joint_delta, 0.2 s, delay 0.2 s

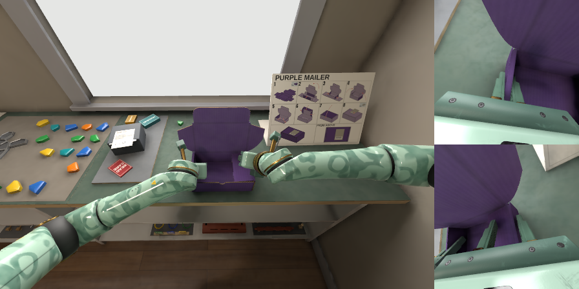R joints 84 39 -104 115 42 -71 126, 535 -111 870, 67 20 -71, 0 -96 -27, 42. L joints 44 23 -63 107 36 -101 96, 530 89 828, 67 0 -75, 1 -100 0, 9. Torso joints 301. Base. Head 0 46. Camera 161 0 1338, 69 0 -72, 0 -100 0

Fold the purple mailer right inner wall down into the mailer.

R519356436415648234496487 L501504500505500506497497 T499 B500500500
